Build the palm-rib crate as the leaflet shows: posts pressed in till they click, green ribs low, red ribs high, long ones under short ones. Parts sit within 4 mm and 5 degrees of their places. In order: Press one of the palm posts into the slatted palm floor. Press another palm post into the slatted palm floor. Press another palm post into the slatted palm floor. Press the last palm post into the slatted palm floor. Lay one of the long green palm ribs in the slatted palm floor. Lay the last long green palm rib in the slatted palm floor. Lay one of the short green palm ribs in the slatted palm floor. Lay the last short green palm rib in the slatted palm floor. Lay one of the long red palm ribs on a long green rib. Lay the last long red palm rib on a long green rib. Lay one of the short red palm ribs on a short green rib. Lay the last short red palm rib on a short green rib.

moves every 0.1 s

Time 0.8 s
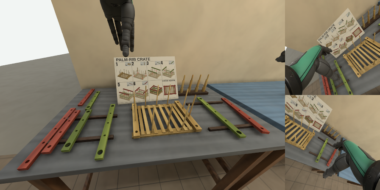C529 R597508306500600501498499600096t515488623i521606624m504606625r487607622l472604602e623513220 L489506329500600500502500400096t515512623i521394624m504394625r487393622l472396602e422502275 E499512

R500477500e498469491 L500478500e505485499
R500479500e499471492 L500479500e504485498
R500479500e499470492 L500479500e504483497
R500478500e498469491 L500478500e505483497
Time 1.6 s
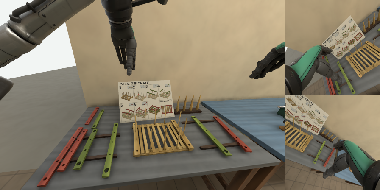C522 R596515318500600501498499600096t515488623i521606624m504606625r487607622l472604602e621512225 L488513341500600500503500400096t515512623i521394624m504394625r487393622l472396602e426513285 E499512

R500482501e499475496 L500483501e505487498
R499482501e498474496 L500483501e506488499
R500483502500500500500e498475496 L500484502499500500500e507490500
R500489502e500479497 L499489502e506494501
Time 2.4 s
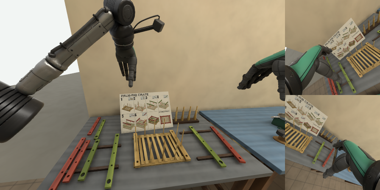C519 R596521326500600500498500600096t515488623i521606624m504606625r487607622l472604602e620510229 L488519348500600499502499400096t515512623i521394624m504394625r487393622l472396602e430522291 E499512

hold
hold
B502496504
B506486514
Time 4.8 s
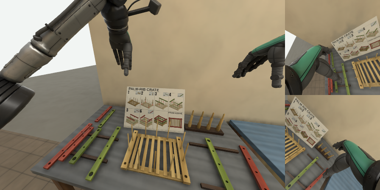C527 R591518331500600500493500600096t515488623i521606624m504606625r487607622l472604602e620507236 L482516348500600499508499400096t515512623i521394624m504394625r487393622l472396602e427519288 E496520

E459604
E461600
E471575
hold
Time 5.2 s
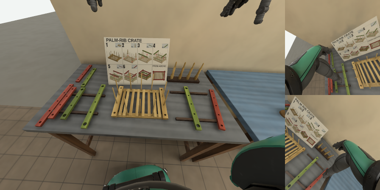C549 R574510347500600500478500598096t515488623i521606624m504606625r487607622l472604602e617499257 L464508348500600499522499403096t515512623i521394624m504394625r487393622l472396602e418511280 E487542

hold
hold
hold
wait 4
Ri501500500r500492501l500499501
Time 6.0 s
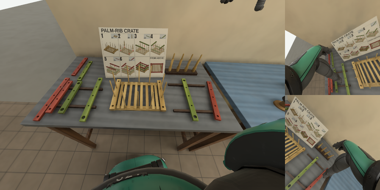C551 R572509348500600500476500597096t515488623i521606624m504606625r487607622l472604602e617499260 L462507348500600499524499403096t515512623i521394624m504394625r487393622l472396602e417510279 E486544

Ri502500500m501500500r500462496l502480507
Rm502500500r502438471l505448498
Ri502500500m502500500r502448450l507438471
Rr503476452l505461452
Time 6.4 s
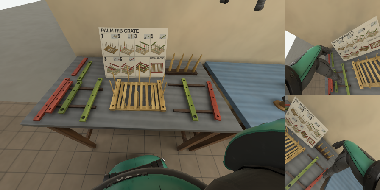C551 R572509348500600500476500597096t515488623i523605624m506606625r489544593l477550599e616498260 L462507348500600499524499403096t515512623i521394624m504394625r487393622l472396602e417510279 E486544

Rl502488464
Rl500501484
Rr500500498
R501500500r500500499l500501497
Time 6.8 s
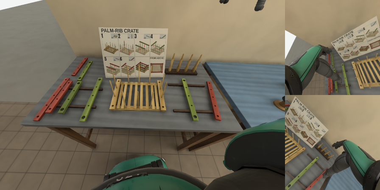C551 R572509348500600500476500597096t515488623i524605624m506606625r490540567l478539561e616498260 L462507348500600499524499403096t515512623i521394624m504394625r487393622l472396602e417510279 E486544

R506500501500501500500l500500498
R515501502501503501500
R526503504502506503500e508513495
R535507505502507504500e510518494
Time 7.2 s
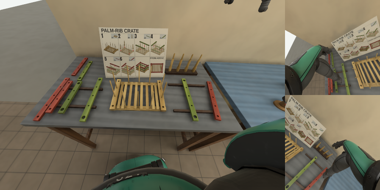C551 R578510349498600501481498598096t515488623i524605624m506606625r490540566l478539560e619502259 L462507348500600499524499403096t515512623i521394624m504394625r487393622l472396602e418510279 E486544

R542511506502508504500e511524496
R544517508501509504500e511530498
R543523511500509504500e509532502
R539529513500508504500e507534506
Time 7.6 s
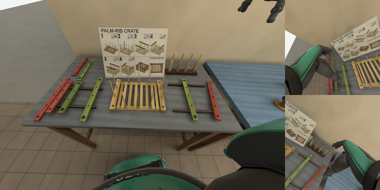C551 R596517353491600504493496600096t515488623i524605624m506606625r490540566l478539560e623514258 L462507348500600499524499403096t515512623i521394624m504394625r487393622l472396602e417510279 E486544

R532533516499507504500e504536512
R522536519498505503500e501534517
R510537523498503501500e497533522
R499534526498501499500e493529527
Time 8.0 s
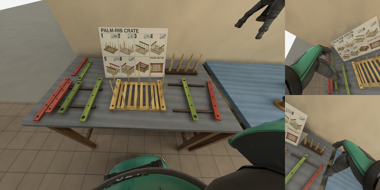C551 R605529360486599503500497600096t515488623i524605624m506606625r490540566l478539560e623528265 L462507348500600499524499403096t515512623i521394624m504394625r487393622l472396602e417510279 E486544

R489528527498499498500e489521529
R481520527498498496500e486516530
R476514526499497495500e484511530
R475509524500496494500e484507527
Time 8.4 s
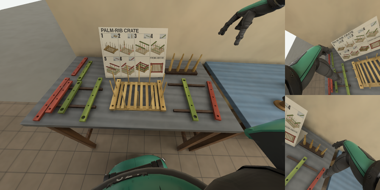C551 R599541373491600499498501600096t515488623i524605624m506606625r490540566l478539560e617536278 L462507348500600499524499403096t515512623i521394624m504394625r487393622l472396602e417510279 E486544

R476503520501497494500e485502524
R479500516501497495500e487500519
R483498512501498496500e490498514
R490498507501499497500e494499508
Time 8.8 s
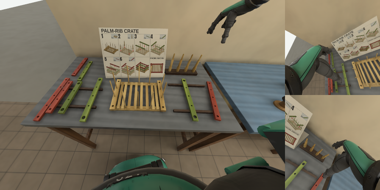C551 R590542380498600499494500600096t515488623i524605624m506606625r490540566l478539560e612537286 L462507348500600499524499403096t515512623i521394624m504394625r487393622l472396602e417510279 E486544

R495499503501499498500e497499505
hold
R500500500500500500500
hold
hold
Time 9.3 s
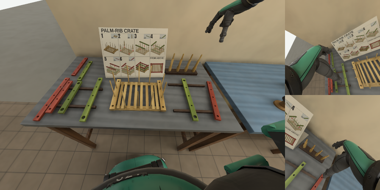C551 R589542381500600500493500600096t515488623i524605624m506606625r490540566l478539560e611536287 L462507348500600499524499403096t515512623i521394624m504394625r487393622l472396602e417510279 E486544

hold
R500499499
R499499499
R499499499
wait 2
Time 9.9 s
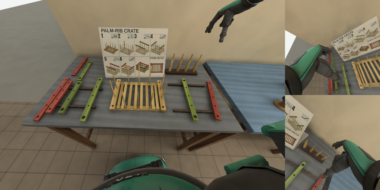C551 R589541381500600500493500600096t515488623i524605624m506606625r490540566l478539560e611536287 L462507348500600499524499403096t515512623i521394624m504394625r487393622l472396602e417510279 E486544

R493505503499499500500t500505501i500491501m500494500 L491505496500501500500t500495501i500505501m500506500r500506500l500504502e487502494
R485511508499498500500t500511501i500486501m500489500 L481511491500503500500t500489501i500511501m500511500r500511500l500508504e473503487
R476518513498496500500t500511501i500487500m500488500 L470517487500504500500t500489501i500512501m500512500r500512500l500507504e461506478
R470522516497496499500t500513500i500489500m500488500 L463521484500505500500t500488500i500512500m500512500r500512500l500505502e458511475
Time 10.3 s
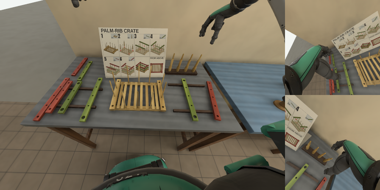C551 R583546384500600498490502599081t515498624i524592625m506596625r490540566l478539560e608538290 L455511345500600500520500402082t515502624i521405626m504404625r488404622l472402606e408511274 E486544

R466525518497495499500t500512500i500488500m500488500 L459524482500506500500t500488500i500511500m500512500r500512500l501506503e459521475
R465526519497495500500t500512500i500488500m500488500 L458524481500506500500t500488500i500511500m500512500r500512500l501507503e461525472
R466529519497495500500t500512500i500488500m500488500 L458525482500506500500t500488500i500511500m500512500r500512500l500511502e464525469
R466525519497495499500t500511500i500490500m500488500 L459523481500506500500t500499500i500502500m500503500r500506500l500511501
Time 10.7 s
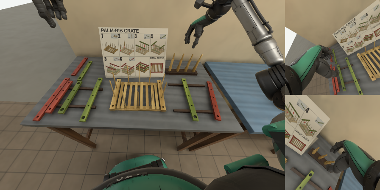C551 R569557392501600493483507598052t515512624i524577625m506581625r490540566l478539560e599541298 L438522337500600500512500401053t515488624i521419626m504419625r488419622l473412609e391521262 E486544

R467526517497495499500t500510500i500495500m500490500 L458526480499506500500t500489499i500505499m500502499r500505500l500510500
R470522515498496499500t500503500i500497500m500495500 L457525481499506500500t499500500i500503500m500502500r500502500l500500499
R478517512499497499500t500503500m500497500 L457525482500506500500t500497500i500505500m500505500r500503500l500503500
R486511508499498500500i500498500 L458525481500506500500t500499500l500503500
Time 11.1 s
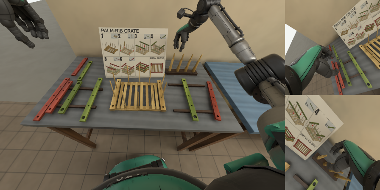C551 R556567398503599489476512596035t515521624i524571625m506571625r490540566l478539560e588543305 L418534328500600500502500400044t515483624i521425625m504424625r488424622l473420609e380530245 E486544

R493505504t501516496i499491498m500492497r500500498l501500498 L459524481500506500500t501484497i500508499m500503499
R496502502t500502500i500499500m500498500r499500500l501500500 L459524481500506500500t500499500i500501500m500501500
Ri500502501m500502501r500500501 L461523482500506500500t500492499i500504499m500503500
Ri500505501r500500501l500500501 L464522483500506500500t500506501i500497500m500500501
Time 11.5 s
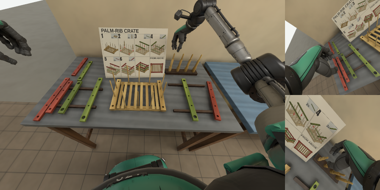C551 R554568400503599488476512596030t515525624i524569626m506569625r490540566l479539559e586543306 L401544320500600500493500400032t515475623i521429625m504427625r488425622l473423609e374533226 E486544

Ri500502500 L471517487500504500500
L479512491500503500500m500499500
L490506495
L497502498
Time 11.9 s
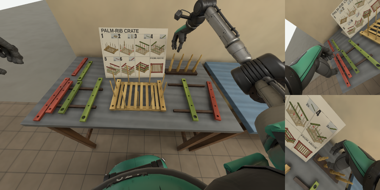C551 R554568400503599489476512596032t515523624i524570625m506571626r490540566l479539560e586543306 L393549316500600500489500401039t515480624i521426625m504426625r488425622l473423609e373533217 E486544

hold
hold
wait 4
R500510501
R499522501
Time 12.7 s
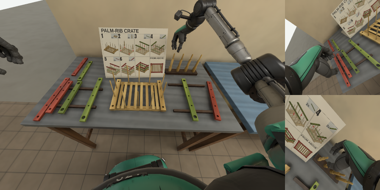C551 R554570400503599489476512596032t515523624i524570625m506571626r490540566l479539560e586544306 L393549317500600500489500401039t515480624i521426625m504426625r488425622l473423609e373533217 E486544

R499534501
R500540501
R500544500
R500542499
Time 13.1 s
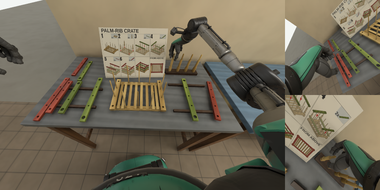C551 R554586400503599488476512596032t515523624i524570625m506571626r490540566l479539560e587551304 L393549317500600500489500401039t515480624i521426625m504426625r488425622l473423609e373533217 E486544

R500533499
R500524500
R500513500 L499499499
Re502498500
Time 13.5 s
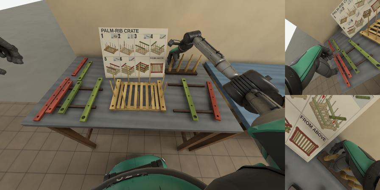C551 R554597400503599488476512596032t515523624i524570625m506571626r490540566l479539560e586555303 L393549316500600500489500401039t515480624i521426625m504426625r488425622l473423609e373533216 E486544

hold
hold
Rt500503500i500497500m500497500
Rt500509500i500492500m500491500
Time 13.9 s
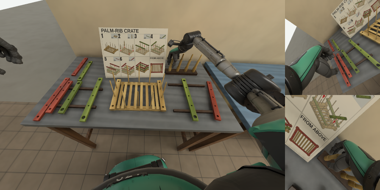C551 R554597400503599489476512596031t515524624i524570625m506570626r490540566l479539560e587554303 L393549316500600500489500401039t515480624i521426625m504426625r488425622l473423609e373533216 E486544

Rt500512500i500488500m500487500
Rt500504499i500498499m500498499
Rt501508498i499496499m500496498r500500498l500501498
Rt500503500i500496500m500497500r500500499l501500500
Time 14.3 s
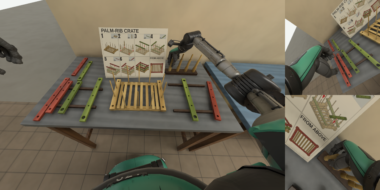C551 R554597400503599489476512596013t515534624i523562625m506562625r490540566l479539559e587554303 L393549316500600500489500401039t515480624i521426625m504426625r488425622l473423609e373533216 E486544

Rt500501500i500498500m500498500
Rt500505498i500497499m500498499r500500499l500500499
Rt501510496i499496498m500496498r500500497l500500497
hold
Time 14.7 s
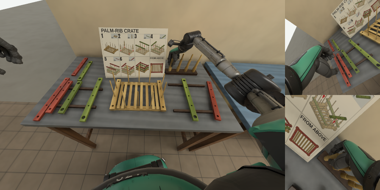C551 R554597400503599489476512596009t515536623i524560625m506559624r490540564l479539558e587554303 L393549316500600500489500401039t515480624i521426625m504426625r488425622l473423609e373533216 E486544

Rt501507498r500500497l501501497
Rt501506499r500500497
Rl501501498
R500498500t501507498r500500497l500500498
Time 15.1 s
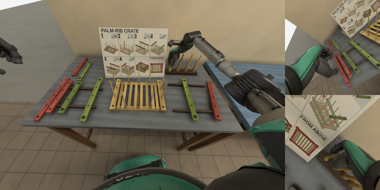C551 R554597400503599489476512596009t515536624i524560625m506558624r490540560l479540554e587554303 L393549316500600500489500401039t515480624i521426625m504426625r488425622l473423609e373533216 E486544

R500492500
R499484500i499495499r500501497l500500498
R498475499500499500500 L500500500
R495469497500498500500
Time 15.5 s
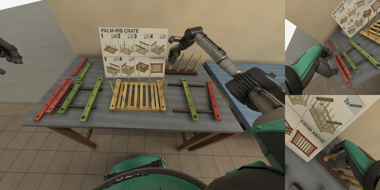C551 R553591400503599489476512596008t515536623i524560625m506558625r490541557l479540552e587552303 L393549316500600500489500401039t515480624i521426625m504426625r488425622l473423609e373533216 E486544

R480470492500493500500r499501499l500501499
R463474486500488500500
R453478483500484500500
R450479481499483500500r500502499l500501499
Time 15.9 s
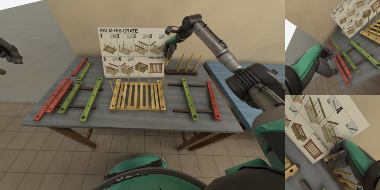C551 R541580395504599490461511592008t515536623i524560625m506558625r490542556l478541551e585550305 L393549316500600500489500401039t515480624i521426625m504426625r488425622l473423609e373533216 E486544

R449481480499483500500
R450480481500484500500
R450480481500484500500e482493509
R450481481500483500500e480491509
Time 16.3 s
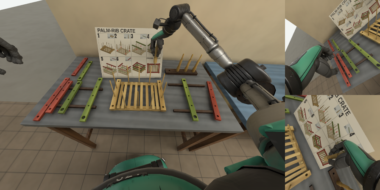C551 R519571387507599491441512580008t515536624i524560625m506558625r490543556l478542550e578548308 L393549316500600500489500401039t515480624i521426625m504426625r488425622l473423609e373533216 E486544

R451481481500483501500
R450480481499484501500
R450480481499484500500
R450480481500483500500
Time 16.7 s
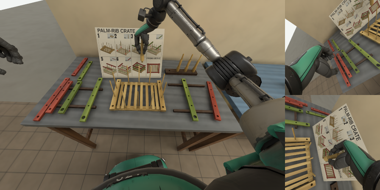C551 R498563379509599492423512563008t515536624i524560625m506558625r490543556l478542550e567545312 L393549317500600500489500401039t515480624i521426625m504426625r488425622l473423609e373533216 E486544

R451480481500483501500
R451481481500484501500
R451485480500484500500
R452493481500484500500
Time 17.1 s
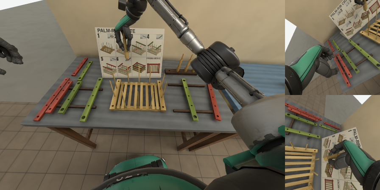C551 R477556371511599495410512542008t515536624i524560625m506558625r490543556l478542550e552539314 L393549317500600500489500401039t515480624i521426625m504426625r488425622l473423609e373533216 E486544

R460511484500487500500
R470528488500490501500
R485541494t501509497i499494498e498518498
R495544498500498501500t501507498i499495498m500497499
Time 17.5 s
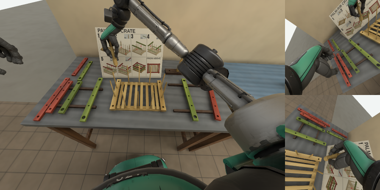C551 R464565365511599496405512528008t515536623i524560625m506558625r490543556l478542550e544543313 L393549317500600500489500401039t515480624i521426625m504426625r488425622l473423609e373533217 E486544

R501546500t501508498i499494498
R500544499t501507498i499495498
R500534499
R500523500
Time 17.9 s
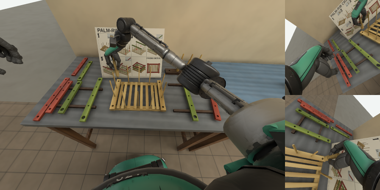C551 R464582365511599496404512527008t515536624i524560625m506558625r490543556l478542550e546551311 L393549316500600500489500401039t515480624i521426625m504426625r488425622l473423609e373533216 E486544

R501514500
R501508499
hold
R500500500
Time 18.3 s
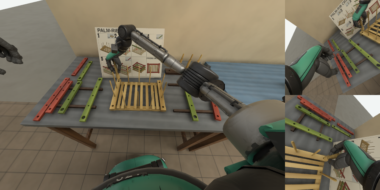C551 R464587365511599496405511527008t515536624i524560625m506558625r490543556l478542550e546553311 L393549316500600500489500401039t515480624i521426625m504426625r488425622l473423609e373533216 E486544

hold
hold
R499502501501500501500
R499505501502500502500
R500508501502500502500
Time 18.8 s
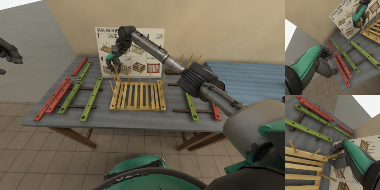C551 R464589366509600498404510528008t515536624i524560625m506558625r490543556l478542550e547554311 L393549316500600500489500401039t515480624i521426625m504426625r488425622l473423609e373533216 E486544

R500508500
R500509500
R500508499
R500508499
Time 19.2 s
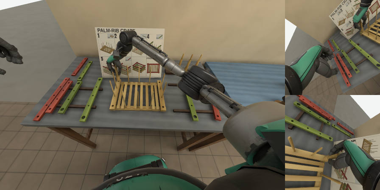C551 R464592366509600499404509528008t515536624i524560625m506558625r490543556l478542550e547556310 L393549316500600500489500401039t515480624i521426625m504426625r488425622l473423609e373533216 E486544

R500507500
R500505500
hold
hold
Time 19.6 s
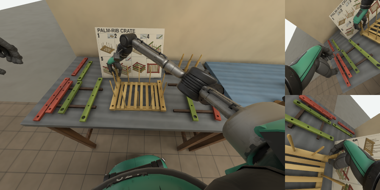C551 R464594366509600499404509528008t515536624i524560625m506558625r490543556l478542550e547557310 L393549316500600500489500401039t515480624i521426625m504426625r488425622l473423609e373533216 E486544

hold
R500502500499500499500
R499505501498500497500
R499508501
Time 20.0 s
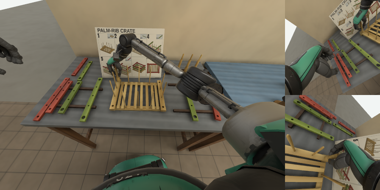C551 R463595366509600498404510528008t515536624i524560625m506558625r490543556l478542550e546557310 L393549316500600500489500401039t515480624i521426625m504426625r488425622l473423609e373533216 E486544

R500511500t502509497i499494498
R501514500t502511496
R501515500t502513496
R502515500
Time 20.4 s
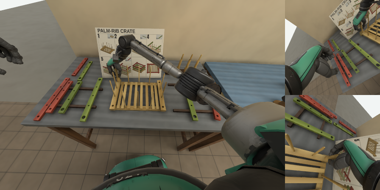C551 R463597367510599498404510527008t516534624i523557624m506556623r490543556l478542550e545557310 L393549317500600501489501401039t515480624i521426625m504426625r488425622l473423609e373533217 E486544

Rt501513496m500496499
hold
hold
R502508500
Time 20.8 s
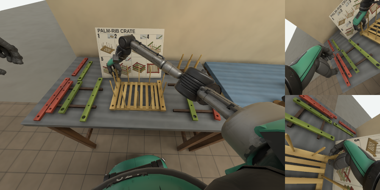C551 R463597367510600498404510527008t515534624i523557624m506556623r490543556l478542550e545557310 L393549317500600501489501401039t515480624i521426625m504426625r488425622l473423609e373533217 E486544

R502502500
R502498500
R502494500
R501493500
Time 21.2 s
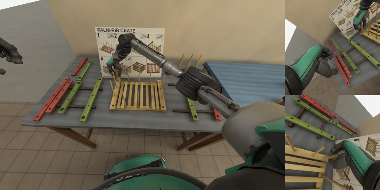C551 R463595366511599497405512528008t516534624i524558624m506557624r490543556l478542550e545557309 L393549316500600500489500401039t515480624i521426625m504426625r488425622l473423609e373533216 E486544

R500493500t500511497
Rt500510497i499496499m500496498
Rt500511497
Rt500510497
Rt501511496
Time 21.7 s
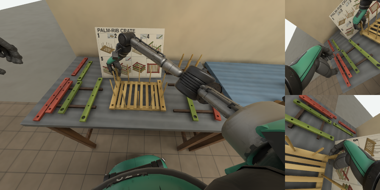C551 R463594366511599497405511528008t516534624i524558625m506557624r490543556l478542550e545556310 L393549316500600500489500401039t515480624i521426625m504426625r488425622l473423609e373533216 E486544

Rt501513496i499495499m500495498
Ri499495498
R500500499t500509497i499496498m500496498
R500503499t500503499i500499499m500499499
Rt500499500i500501500m500501500
R501492500t500499500i500501500m500501500
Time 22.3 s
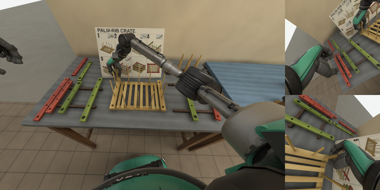C551 R463595366511599497405511528010t516534624i524559625m506558624r490543556l478542550e545557310 L393549316500600500489500401039t515480624i521426625m504426625r488425622l473423609e373533216 E486544

R501477500t500498500i500502500m500502500
R500461500t500497500i500502500m500502500
R500452500t500494500i500506500m500507500r500499501l500499501e498475507
R502447501500501500500t500492500i500509501m500510501r500499502l501497503
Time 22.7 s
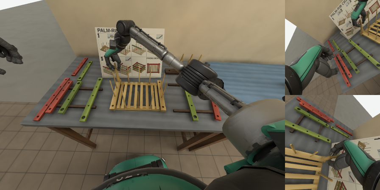C551 R463584366511599497405511527015t516531624i524562625m506560624r490543556l478542550e545550312 L393549316500600500489500401039t515480624i521426625m504426625r488425622l473423609e373533216 E486544

R508448503500502500500i500507501m500509501r500498506l500499504
R519455506499505500500r500499504l501498504
R530465510499509500500i500501500r500497504l501499505
R539480512500511500500t499499500r500499505
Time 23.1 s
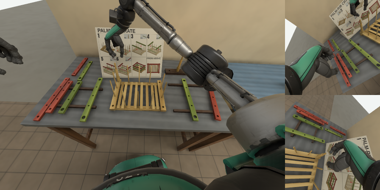C551 R471562368511599496407511535031t516524624i524570626m506570625r490540561l479539556e548542314 L393549317500600500489500401039t515480624i521426625m504426625r488425622l473423609e373533217 E486544

R543492514500512500500l500501503
R544500514500512499500r500501503l500500502
R544503514500512499500
R543504514500512500500
